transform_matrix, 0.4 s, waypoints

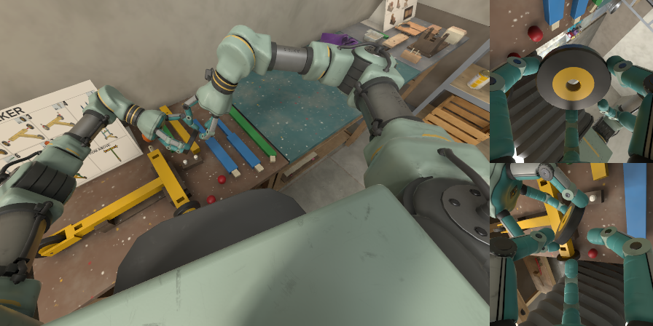R 487 -41 232, 10 51 -86, -51 -71 -48, 45, tips 0 -31 147, 26 15 147, -26 15 146. L 501 12 168, -51 -71 -48, 69 -68 27, 85, tips 0 53 147, 43 -24 146, -43 -24 147. Base. Camera 90 -25 648, 48 -19 -86, -37 -93 0
right matrix: 0.852 -0.514 0.098 0.487 -0.487 -0.710 0.509 -0.041 -0.192 -0.482 -0.855 0.232; gripper: 0.045; thumb: 0.000 -0.031 0.147; index: 0.026 0.015 0.147; middle: -0.026 0.015 0.146
left matrix: 0.517 0.687 -0.510 0.501 0.197 -0.675 -0.711 0.012 -0.833 0.267 -0.485 0.168; gripper: 0.085; thumb: 0.000 0.053 0.147; index: 0.043 -0.024 0.146; middle: -0.043 -0.024 0.147
base: 0.000 0.000 0.000

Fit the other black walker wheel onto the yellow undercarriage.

right matrix: 0.854 -0.509 0.106 0.493 -0.485 -0.708 0.514 -0.016 -0.186 -0.491 -0.851 0.193
left gripper: 0.070; thumb: 0.000 0.044 0.146; index: 0.029 -0.017 0.144; middle: -0.029 -0.017 0.145
